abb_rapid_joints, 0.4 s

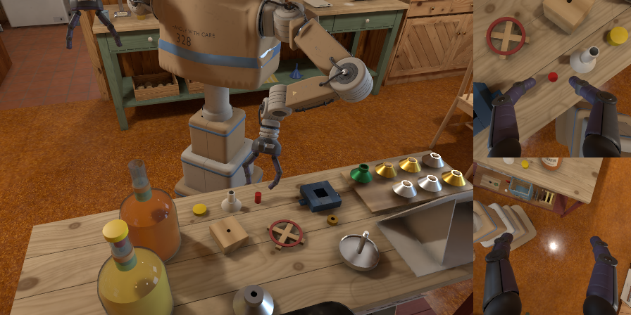R joints 5 132 28 138 -41 34 -152, 303 -261 1184, 32 29 -90, 83 -54 12, 126, tips 0 -74 146, 0 74 147. L joints 73 58 -121 135 -46 -69 -113, 295 327 834, 51 9 -86, 17 -99 0, 55, tips 0 36 146, 0 -35 146. Torso joints 539. Base. Camera 1010 607 1549, -69 -36 -63, -46 89 1
T_ROB_R: MoveAbsJ [5.5,132.4,28.2,138.4,-41.3,34.3,-151.8], vmax, fine, tool0;
T_ROB_R: g_MoveTo 126.1;
T_ROB_R: Set_thumb [0.0,-74.4,146.1];
T_ROB_R: Set_index [0.0,73.6,146.7];
T_ROB_L: MoveAbsJ [72.6,57.6,-121.1,135.4,-45.5,-68.9,-113.0], vmax, fine, tool0;
T_ROB_L: g_MoveTo 55.1;
T_ROB_L: Set_thumb [0.0,36.3,145.8];
T_ROB_L: Set_index [0.0,-35.4,146.4];
Set_torso [538.6];
Set_base [0.0,0.0,0.0];

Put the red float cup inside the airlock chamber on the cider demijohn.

T_ROB_R: MoveAbsJ [5.3,132.4,28.1,138.5,-41.3,34.1,-151.8], vmax, fine, tool0;
T_ROB_L: MoveAbsJ [66.8,59.9,-124.5,128.5,-15.0,-66.8,-141.9], vmax, fine, tool0;
T_ROB_L: g_MoveTo 40.9;
T_ROB_L: Set_thumb [0.0,27.9,145.8];
T_ROB_L: Set_index [0.0,-27.5,146.4];
Set_torso [539.5];
